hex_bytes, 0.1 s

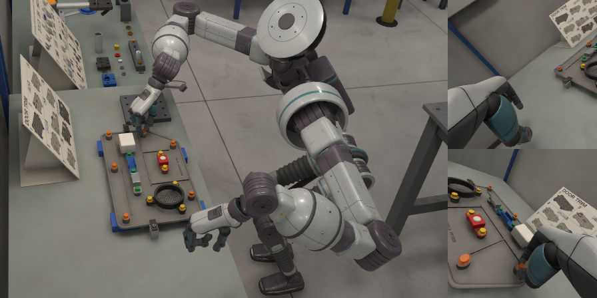R -173 1279 1617, -1 100 0, -73 -1 -69, 1, tips 20 42 152, 24 70 155, 9 56 79. L 62 1153 970, -1 100 1, 99 1 12, 29, tips 22 -24 153, 22 -92 155, 9 -54 92. Base. Camera 1348, 6 64 77, 100 -10 0

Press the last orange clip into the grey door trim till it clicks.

8028017A5800800800FF5800800800800800800800800800800800800800800800C19800800800800800800800800800800800800
